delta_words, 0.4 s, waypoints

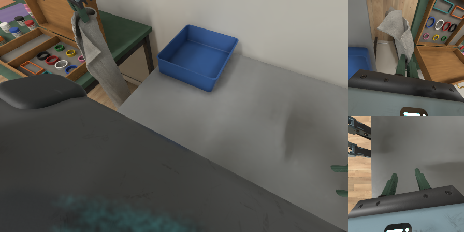R 410 363 26, -47 87 16, 32 0 95, 47. L -289 210 485, -19 92 35, -82 -35 45, 6. Base. Head 29 60. Camera 504, 0 87 50, 100 0 0

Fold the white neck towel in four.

L right 5 down 2 near 1 open 1 B500500500 E499500
